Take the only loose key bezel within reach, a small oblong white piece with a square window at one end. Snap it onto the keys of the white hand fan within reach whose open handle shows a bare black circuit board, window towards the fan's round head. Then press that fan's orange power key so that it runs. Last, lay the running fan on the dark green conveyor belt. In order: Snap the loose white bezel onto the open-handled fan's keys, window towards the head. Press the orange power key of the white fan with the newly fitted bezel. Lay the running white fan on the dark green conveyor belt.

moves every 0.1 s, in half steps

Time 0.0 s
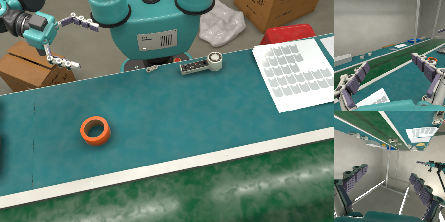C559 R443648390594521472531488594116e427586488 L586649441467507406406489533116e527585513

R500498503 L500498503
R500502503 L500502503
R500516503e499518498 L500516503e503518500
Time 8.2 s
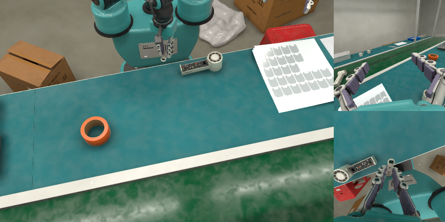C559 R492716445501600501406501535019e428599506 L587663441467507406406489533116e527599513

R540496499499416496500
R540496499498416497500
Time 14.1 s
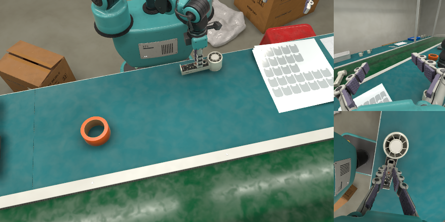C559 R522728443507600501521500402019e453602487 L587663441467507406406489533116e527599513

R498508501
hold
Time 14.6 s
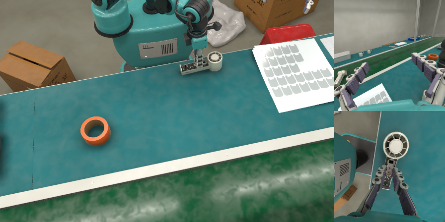C559 R522729443507600501521500402019e453602486 L587663441467507406406489533116e527599513

R498494501
R498490501
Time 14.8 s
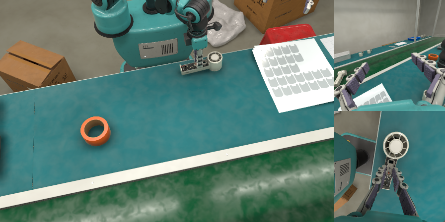C559 R522728443507600501521500402019e453602487 L587663441467507406406489533116e527599513

hold
hold
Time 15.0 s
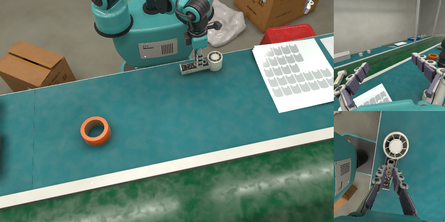C559 R522728443507600501521500402019e453602487 L587663441467507406406489533116e527599513

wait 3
R498500501
R498502501500500500510
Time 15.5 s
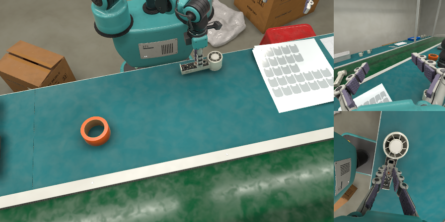C559 R522728443507600501521500402019e453602487 L587663441467507406406489533116e527599513

R498502501500500500509
hold
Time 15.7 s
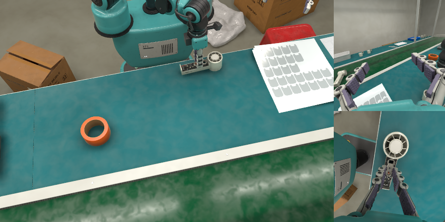C559 R522728443507600501521500402020e453602487 L587663441467507406406489533116e527599513

hold
hold
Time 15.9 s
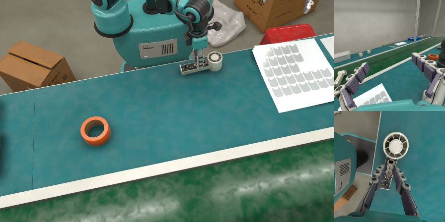C559 R522728443507600501521500402028e453602487 L587663441467507406406489533116e527599513

R498490501
R496482501
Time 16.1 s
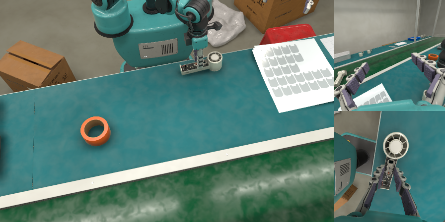C559 R522728443507600501521500402028e453602487 L587663441467507406406489533116e527599513

R491476502
R486476501
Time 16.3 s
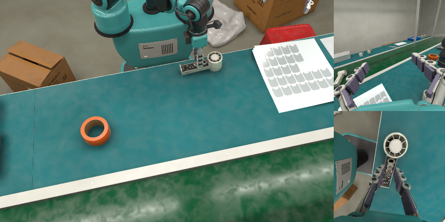C559 R522726443507600501521500402028e452602488 L587663441467507406406489533116e527599513

R480486498
R478494498
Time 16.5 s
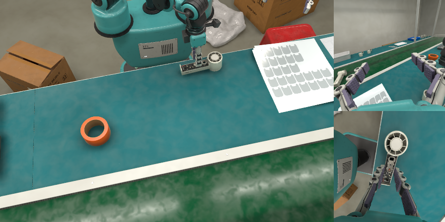C559 R520725443507600501521500402028e450601489 L587663441467507406406489533116e527599513

R480500498
hold
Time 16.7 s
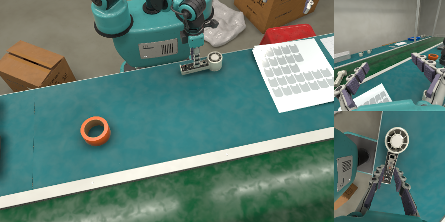C559 R519725443507600501521500402028e449601489 L587663441467507406406489533116e527599513

hold
R498498501500500500472
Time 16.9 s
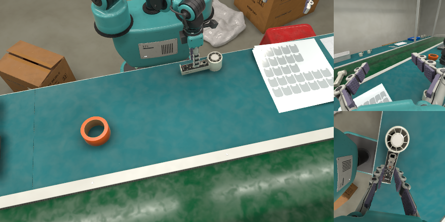C559 R518725443507600501521500402028e449601489 L587663441467507406406489533116e527599513

hold
hold
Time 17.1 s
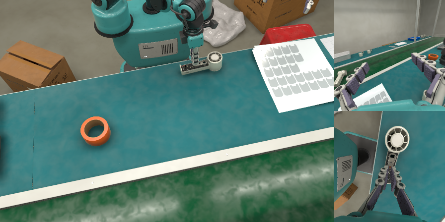C559 R518725443507600502521500402000e449601489 L587663441467507406406489533116e527599513

hold
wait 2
R498502501
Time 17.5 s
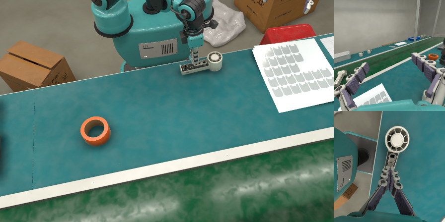C559 R518725443507600502521500402000e449601489 L587663441467507406406489533116e527599513

R498506501500502500500
R498510501
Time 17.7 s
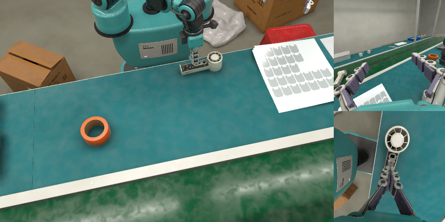C559 R518726443507600502521500402000e450601488 L587663441467507406406489533116e527599513

R498508501
R498506501
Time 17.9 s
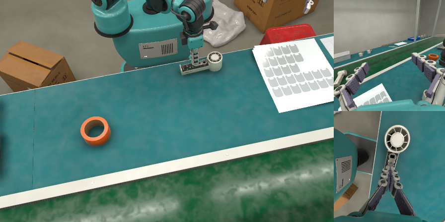C559 R518727443507600502521500402000e450601488 L587663441467507406406489533116e527599513

R498504501
hold
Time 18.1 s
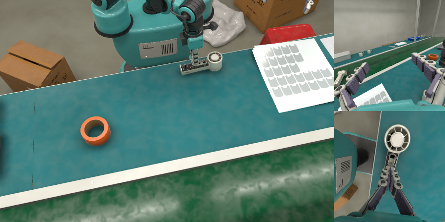C559 R518727443507600502520500402000e451601488 L587663441467507406406489533116e527599513

hold
R498494501
R497486500499500498540
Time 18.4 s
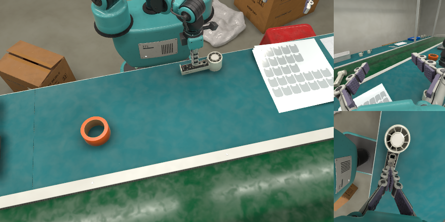C559 R518727443507600502520500402000e451601488 L587663441467507406406489533116e527599513

R498486501501500492540
R498488501503500482540
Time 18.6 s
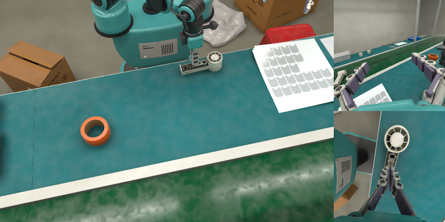C559 R518727442507600501520500402000e449601488 L587663441467507406406489533116e527599513

R500492503505500471540
R498494501507500464527
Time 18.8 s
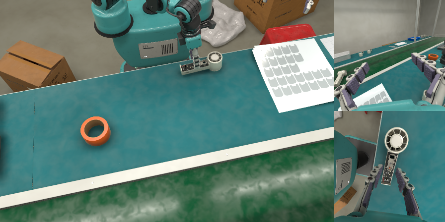C559 R519726443515599503520500402040e447600489 L587663441467507406406489533116e527599513

R498494501507500458500
R498494501509500457500
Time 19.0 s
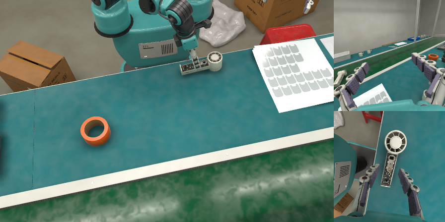C559 R519726443523597505521500402057e445600490 L587663441467507406406489533116e527599513

R500494503509500457500
R501494502509500460500
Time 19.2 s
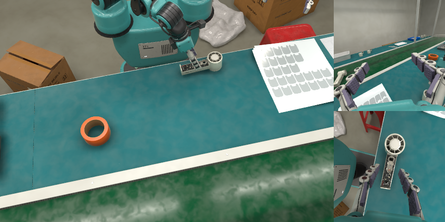C559 R519725443538592508521500402058e444600490 L587663441467507406406489533116e527599513

R501494502507500464500
R500494500505500471500
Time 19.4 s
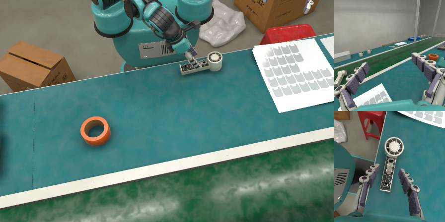C559 R519725443548587510521500402058e444600488 L587663441467507406406489533116e527599513

R498494501502500480500
hold
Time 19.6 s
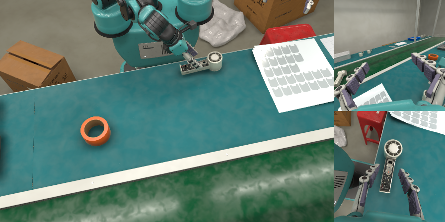C559 R519725443554583511521500402058e444600487 L587663441467507406406489533116e527599513

hold
hold
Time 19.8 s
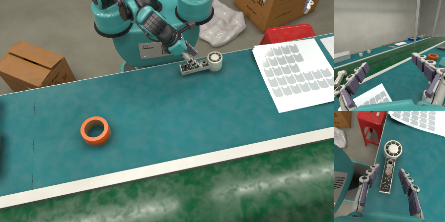C559 R519725443555583511521500402058e444600487 L587663441467507406406489533116e527599513

R498498501499500506460
R498496501499500511460
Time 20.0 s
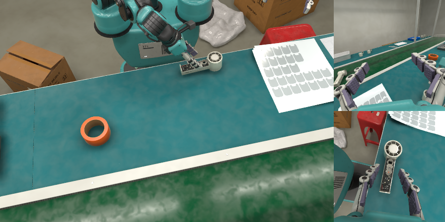C559 R519725443555583511521500402058e444600487 L587663441467507406406489533116e527599513

R497496502496500521460
R496494501494500528460
